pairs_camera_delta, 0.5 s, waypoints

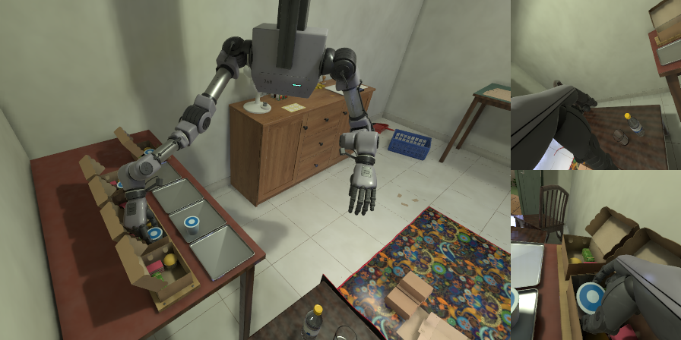R -353 225 892, 24 80 54, 0 56 -83, 32, tips 15 12 124, 23 76 125, 5 44 67, -12 41 60, -27 39 54. L 348 113 931, -9 89 44, 24 -41 88, 96, tips 15 12 123, 26 -105 124, 5 -106 125, -16 -106 122, -40 -102 103. Base. Camera 1583, 5 -80 -59

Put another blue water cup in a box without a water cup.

R: position x=-1 y=+3 z=+2 rotation rx=-0.1 ry=-0.1 rz=+0.2 grip=+2 thumb thumb_x=+0 thumb_y=-1 thumb_z=+0 index index_x=+0 index_y=+2 index_z=+0 middle middle_x=+0 middle_y=+0 middle_z=+1 ring ring_x=+0 ring_y=+0 ring_z=+1 little little_x=+0 little_y=+0 little_z=+1 | L: position x=+0 y=+0 z=+0 | base forward=+0 left=+0 turn_left=+0.0
